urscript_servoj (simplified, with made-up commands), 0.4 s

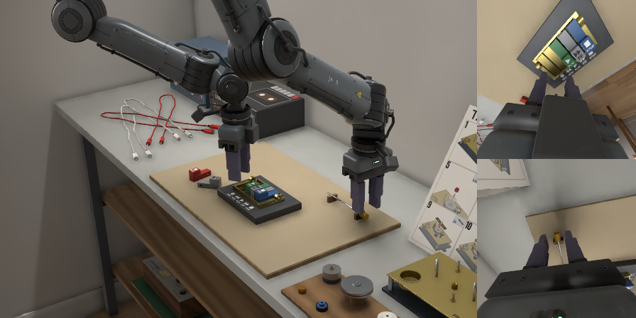R joints 15 11 -19 50 -30 -58 -48, 440 -229 56, 0 0 -100, -100 0 0, 35. L joints -5 3 -43 77 3 -71 -16, 277 17 84, 0 0 -100, -82 -57 1, 38. Torso joints 786. Base. Camera -456 -1271 807, 45 79 -42, 86 -51 -5
right: servoj([0.2622, 0.1904, -0.3367, 0.8814, -0.5172, -1.0127, -0.8341])
right: rq_move(161)
left: servoj([-0.0904, 0.0497, -0.7419, 1.3431, 0.0578, -1.2419, -0.2790])
left: rq_move(152)
set_torso([0.786])
set_base([0.000, 0.000, 0.0000])

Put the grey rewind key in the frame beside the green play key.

left: servoj([-0.2009, 0.0055, -0.6189, 1.3856, 0.3094, -1.1991, -0.0099])
